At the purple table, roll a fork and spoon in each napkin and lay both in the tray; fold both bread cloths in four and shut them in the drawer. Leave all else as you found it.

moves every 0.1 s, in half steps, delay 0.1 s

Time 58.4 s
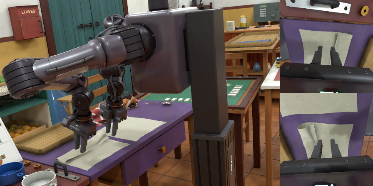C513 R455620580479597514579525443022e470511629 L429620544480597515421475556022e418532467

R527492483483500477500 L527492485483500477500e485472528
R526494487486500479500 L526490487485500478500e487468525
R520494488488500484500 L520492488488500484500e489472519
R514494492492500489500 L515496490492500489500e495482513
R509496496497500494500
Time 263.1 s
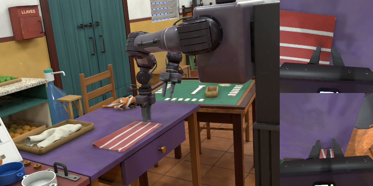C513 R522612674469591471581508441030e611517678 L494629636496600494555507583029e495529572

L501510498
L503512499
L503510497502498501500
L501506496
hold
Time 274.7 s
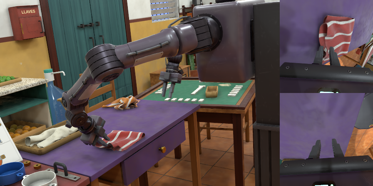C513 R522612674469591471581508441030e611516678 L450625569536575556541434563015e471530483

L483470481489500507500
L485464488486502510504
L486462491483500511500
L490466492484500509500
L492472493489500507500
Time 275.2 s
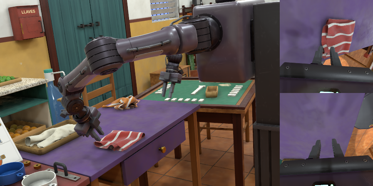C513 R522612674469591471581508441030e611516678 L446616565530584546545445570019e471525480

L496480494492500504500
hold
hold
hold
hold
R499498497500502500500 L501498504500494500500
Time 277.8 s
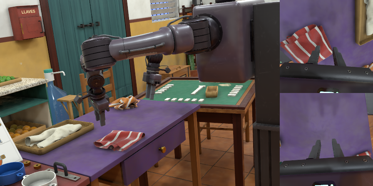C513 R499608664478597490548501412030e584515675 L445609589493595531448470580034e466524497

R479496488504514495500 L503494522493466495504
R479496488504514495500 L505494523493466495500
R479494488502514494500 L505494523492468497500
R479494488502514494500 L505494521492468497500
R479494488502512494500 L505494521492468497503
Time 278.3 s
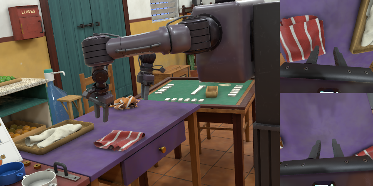C513 R492607661482598495536501407030e575515671 L445608595488597521424477561038e464524509

R479494488502512494500 L505494521492468497500
R479494486504514495500 L505492523494468498500
R479496486503514497500 L505494523495468496500e505488561
R479494486501512496500 L505494521493468495503e507476562
R481494489502512494500e458498470 L505492521492468497500e512476560
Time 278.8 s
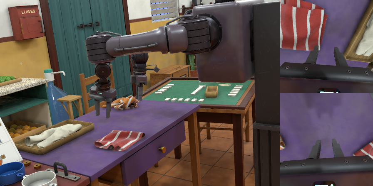C513 R485606658487599499523502403030e565515666 L446606602486598510408483536041e465523523

R483494489502512494500e460496469 L504494518494470498500e511480557
R484494490501510496500 L503496514496478499500e513488547
R492498493503506499500 L504498508496486499500e509496533
L503496503498492499500
L504498499
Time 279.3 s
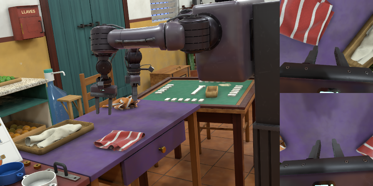C513 R480605655491600502514503401030e557514661 L446605607487599501402486513044e468518536

R503498499500500500500
hold
hold
hold
hold
R504498501 L501500496
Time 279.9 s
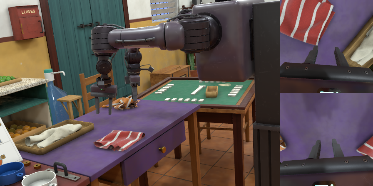C513 R480605655491600502514503401030e557514661 L446605607487599501402486512044e468518536

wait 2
L503498499
hold
B501500499
B505501496
R503500499 B511502490
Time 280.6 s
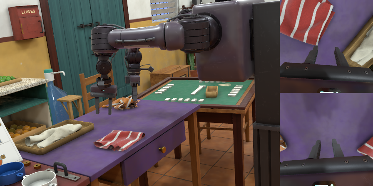C513 R480605656491600502514503401030e557514661 L446605607486599501402486513044e467518536

B516502485
B522503481
B527503477
B531504472
B534504469
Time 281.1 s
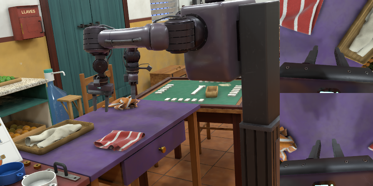C513 R478606669491600502507503400030e555514667 L441606622487599502403487520044e458518548

B537504466
B540505464
B543505461
B544505460
B544505460
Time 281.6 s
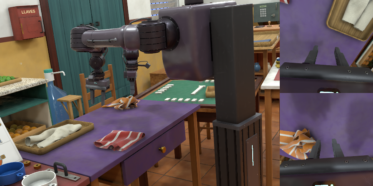C513 R477605694492600504493503400030e554514681 L434605654487599504407486533044e441518576

B544505460
B544505460
B543505461
B541505464
B538504466
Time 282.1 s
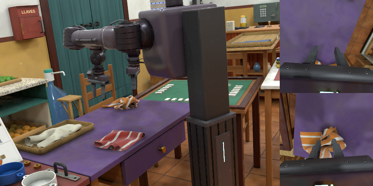C513 R480606723492600505477503403030e554514698 L431606689488599506413487547044e426518612

B534504469
B530504472
B526503476
B521502481
B516502486
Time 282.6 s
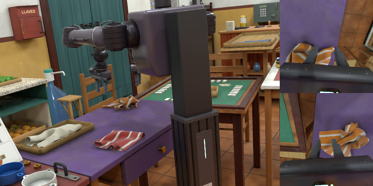C513 R485606742493600505467503406030e556514710 L432606714489599507418487556044e419518639

B511502490
B505501495
hold
hold
hold
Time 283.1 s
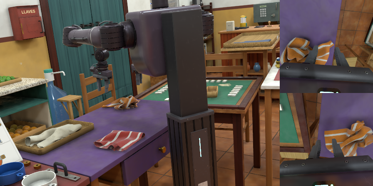C513 R487605746493600506465503407030e557514714 L433605719489599508420486558044e417518647

hold
hold
hold
hold
hold
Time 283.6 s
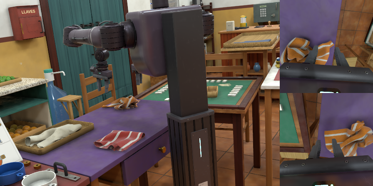C513 R487606746493600506465503406030e557514713 L433606720489599507420487558044e418518647

hold
hold
R500502498500506500500
R500506498500512500500
R498512498500518500500
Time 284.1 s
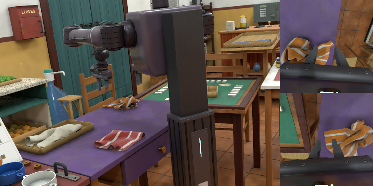C513 R486606746493600506460503408030e556514713 L433605720489599508420486558044e418518647

R496516501500526502500
R496516501500530502500
R496516501500530502500
R496518501500530502500
R496518501500532502500
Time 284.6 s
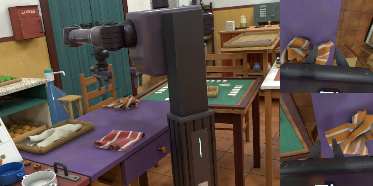C513 R485611747494599508437502423030e554519713 L433605720489599508420486558044e418518647

R496518499500532502500
R496518501500530502500
R496518501498530500500
R496518501500532500500
R496518499500532502500
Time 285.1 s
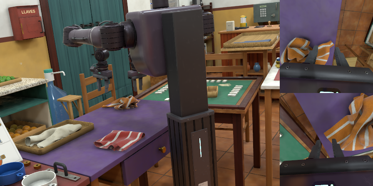C513 R483616748495600509418501443030e551524712 L433605720489599508420486558044e418518647

R496520499500530502500
R498532500500522502500
R500542498500514502500e474524492
R502542498500508500500
R502532498
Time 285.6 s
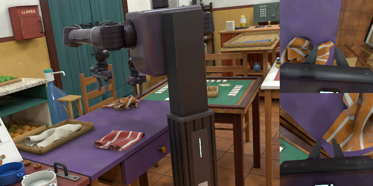C513 R482626748496599510408500462030e548529711 L433605720489599508420486558044e418518647

R502518498
hold
hold
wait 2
R504502497
R504508497
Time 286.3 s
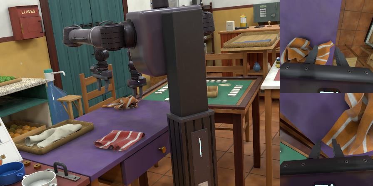C513 R482629748496599510407500462030e546532710 L433605720489599508420486558044e418518647

R506512499
R504510497
hold
hold
R504498497
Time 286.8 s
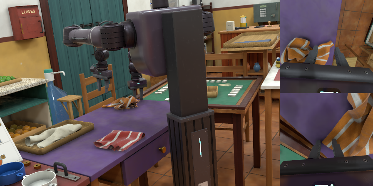C513 R482632748496599510407500462030e546533709 L433605720489599508420486558044e418518647

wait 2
R502498498
R502500498
R502502498
R502504498
R502504498
hold
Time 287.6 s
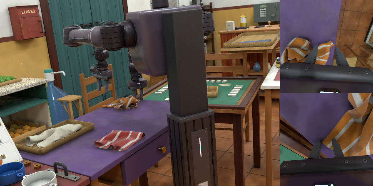C513 R482632748496599510407500462030e545534709 L433605719489599508420486558044e418518647

hold
R502504498500498500496
hold
R504506497502500500491
R504504497
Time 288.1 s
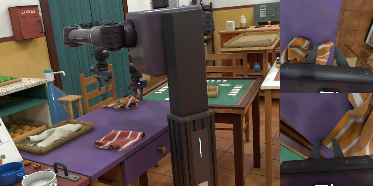C513 R482632748496599509408500461026e545534709 L433605719489599508420486558044e418518647

hold
hold
R506506499500500500494
hold
hold
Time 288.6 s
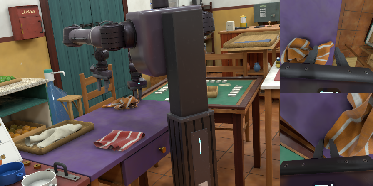C513 R482632748495599510408499461015e546534709 L433605719489599508420486558044e418518647

R506504499
R506504499500500498492
R506506497500500498492
R506506497502500500495
hold
hold
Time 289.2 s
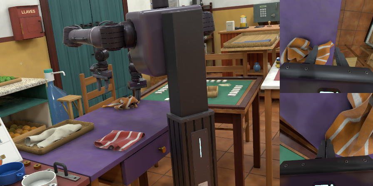C513 R482632748495599510408499461002e546534709 L433605719489599508420486558044e418518647

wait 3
R506504497
hold
hold
R505492495 L501496494501502496500
R503476493 L498492490502504489503e483492484
R498454490502498500500 L497486482503508483500e476484473
R498438486 L495484479507510479500e470480464
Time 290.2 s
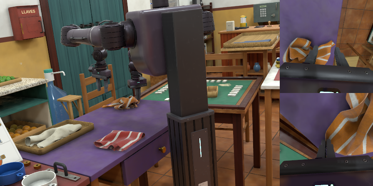C513 R482629748496599510408500461002e547532710 L433604719495599509420490560044e415517645

R496430485502498500500 L494482475506510475500
R496424485 L494480475506512473500
R496426485500498500500 L494482475506512473500
R496428486500496500500e502462500 L496482474506512475503
R496426485502496502500e502448500 L498482476508512474500
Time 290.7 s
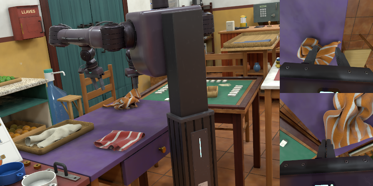C513 R480609744495599512409500459002e551523712 L431600712520597514427506568050e405515632

R499426482504496501500e500438498 L501482478508510476500
R501428480504494501500e499430494 L505482481511508480500
R502428477504494501500e503430491 L509484482512508484500
R504428475506494501500e504432487 L509488482512508486500
R504430477506494501500e506438485 L511486482514506484503
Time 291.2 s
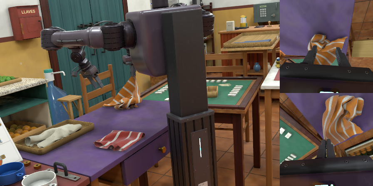C513 R479589739493599516411501454002e554505712 L431596707540589520436512575050e399517620

R504430477504492501500e505442483 L511484482514506484500
R504428477504492499500e505448483 L509484482512508484500
R504428477506494501500e505452481 L510484484512508484500
R502428477506494501500e504446475 L510484484514506484504
R502428475506492501500e504450475 L511484482514506484500
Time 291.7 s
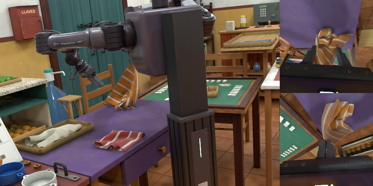C513 R480567733491597521415504448002e558485705 L433591702557578528443512582054e395520607

R504428475504492501500e506454475 L511484480514508486500
R506430477504494501500e507452470 L511484482514508486500
R506430477506494501500e507448465 L512484486512506484500
R508430474506492499500e509454466 L516488487512506484500
R512430474506492499500e513458466 L519490489514504486503
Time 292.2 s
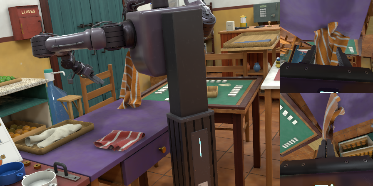C513 R480550727489596526418506443002e561474699 L436588698568566532450510586054e394522600

R516432473506492499500e516458461 L520492489514502486500
R518430471504492499500e517454455 L520490489512504486500
R518430471504492499500e515460457 L522490488512504488500
R516430473506492501500e515470465 L520490489514502488504
R514432473506492501500e513476470 L521490491514504486500
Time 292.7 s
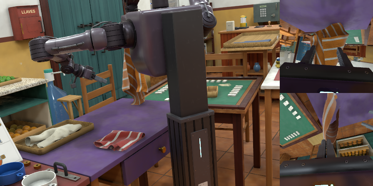C513 R484530719487595530423509437002e566461687 L441585695577552537454505589058e394525594

R514432473506492499500e511476466 L521490491512504486500
R514434473504492499500e511470454 L521492491512502486500
R514440475504494499500e511472452 L519490489512502488500
R513452480504496499500e505482467 L515492490509502491500
R510468486504496499500e501490482 L511494494507502493500
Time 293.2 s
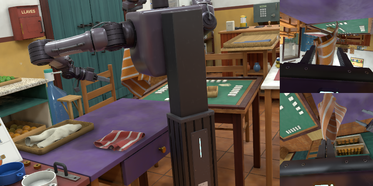C513 R487513712485593533427512433002e571453675 L445583692584537540457501590058e394528589

R507484495
hold
hold
hold
hold
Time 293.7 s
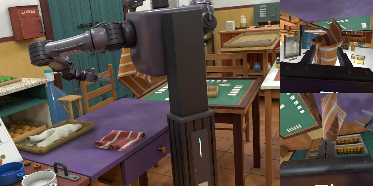C513 R487510711485593534428513432002e572452673 L446583692585534540458500591058e394528589

hold
L504498499
R506500499
L506498499
hold
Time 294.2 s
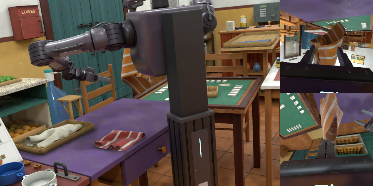C513 R488510711485593534428513432002e573452673 L446583692585534540458500591058e394528589

hold
hold
hold
hold
hold
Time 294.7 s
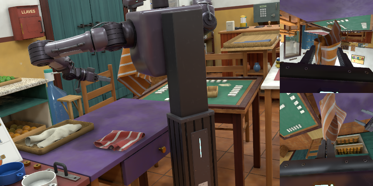C513 R488510711485593534428514432002e573452673 L447583692585534540458500591058e394528589

L502498500 B496499503
B488496511
B477492522
R509494491 B467488532
B458485540
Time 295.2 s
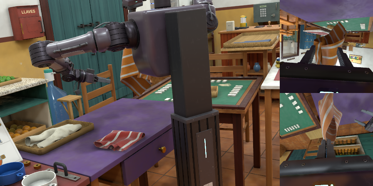C513 R487510705484593533431513429002e574452670 L447583684583534544453500588058e399528580

B451482546
B446479552
B442477556
B441477558
B442477557
